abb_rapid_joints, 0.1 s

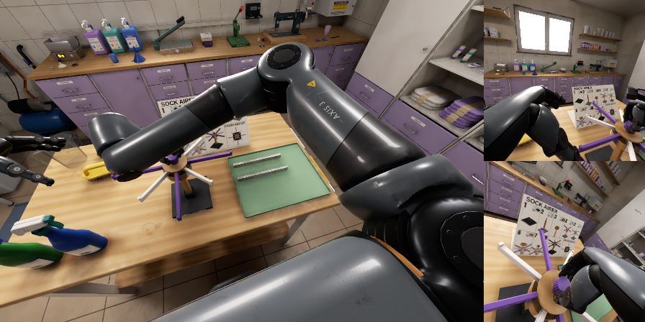R joints 98 22 -93 98 73 -98 141, 538 69 284, 1 0 -100, 70 -72 0, 23, tips 18 27 123, 25 67 125, 6 66 125, -14 43 56. L joints -6 72 17 114 107 -52 18, 539 334 378, 7 -69 -72, -99 7 -16, 96, tips 17 13 122, 29 -106 123, 6 -107 125, -18 -107 121. Torso joints 847. Base. Head -20 52. Camera 121 -25 716, 58 -21 -78, -34 -94 0
T_ROB_R: MoveAbsJ [97.8,22.5,-92.6,97.7,72.5,-98.4,140.8], vmax, fine, tool0;
T_ROB_R: g_MoveTo 23.4;
T_ROB_R: Set_thumb [17.6,26.7,123.4];
T_ROB_R: Set_index [25.4,67.2,124.8];
T_ROB_R: Set_middle [5.6,66.0,124.7];
T_ROB_R: Set_ring [-13.6,42.9,56.2];
T_ROB_L: MoveAbsJ [-6.2,71.9,17.2,113.7,106.9,-52.1,18.1], vmax, fine, tool0;
T_ROB_L: g_MoveTo 96.0;
T_ROB_L: Set_thumb [16.9,12.6,122.0];
T_ROB_L: Set_index [29.1,-106.0,123.5];
T_ROB_L: Set_middle [5.6,-106.9,124.6];
T_ROB_L: Set_ring [-18.0,-107.0,121.0];
Set_torso [847.4];
Set_base [0.0,0.0,0.0];
Set_head [-20.0,51.6];

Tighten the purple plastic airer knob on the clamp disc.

T_ROB_R: MoveAbsJ [98.0,26.6,-94.3,103.4,67.2,-92.5,132.8], vmax, fine, tool0;
T_ROB_R: g_MoveTo 24.6;
T_ROB_R: Set_thumb [17.0,26.6,123.0];
T_ROB_R: Set_index [25.4,68.8,124.8];
T_ROB_R: Set_middle [5.6,66.7,124.3];
T_ROB_R: Set_ring [-13.5,43.0,56.1];
T_ROB_L: MoveAbsJ [-6.2,71.9,17.1,113.7,106.8,-52.0,18.2], vmax, fine, tool0;
Set_base [0.2,0.0,0.0];
